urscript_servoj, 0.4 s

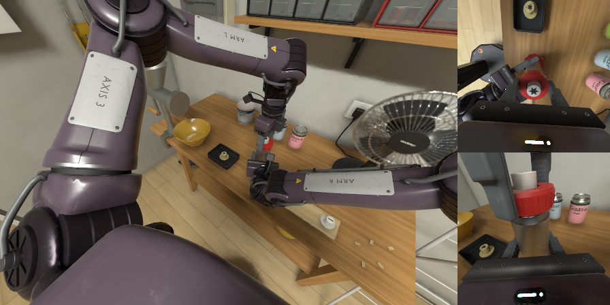R joints 102 -6 -129 98 -20 -65 -29, 551 158 105, 88 39 -26, 40 -91 -1, 51. L joints 132 21 -131 90 -67 38 -126, 535 151 193, 0 0 -100, 99 -14 0, 58. Torso joints 714. Base. Camera 123 44 570, 58 37 -73, 54 -84 0
servoj([1.7853, -0.0997, -2.2543, 1.7035, -0.3444, -1.1338, -0.5134]) # right
rq_move(136) # right
servoj([2.2964, 0.3734, -2.2891, 1.5681, -1.1655, 0.6658, -2.1931]) # left
rq_move(120) # left
set_torso([0.714])
set_base([0.000, 0.000, 0.0000])

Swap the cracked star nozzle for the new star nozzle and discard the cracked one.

servoj([1.7856, -0.0994, -2.2560, 1.7026, -0.3420, -1.1318, -0.5126]) # right
rq_move(165) # right
servoj([2.3105, 0.3605, -2.3198, 1.5759, -1.1300, 0.6763, -2.7232]) # left
rq_move(96) # left
set_base([0.000, 0.000, 0.0003])
